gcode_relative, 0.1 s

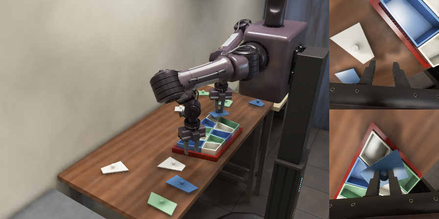R 304 -129 961, 0 0 -100, -80 -60 0, 17. L 267 231 931, 0 0 -100, -58 -82 0, 36. Base. Camera -284 1244 1739, 50 -73 -46, -83 -56 -1

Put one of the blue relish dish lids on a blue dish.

T1 G91 G1 X-9.3 Y18.9 Z-0.5 A-0.2 B-0.2 C-8.1 S10.6
T2 G91 G1 X-2.0 Y21.6 Z-0.2 A-0.3 B0.1 C6.7 S35.7
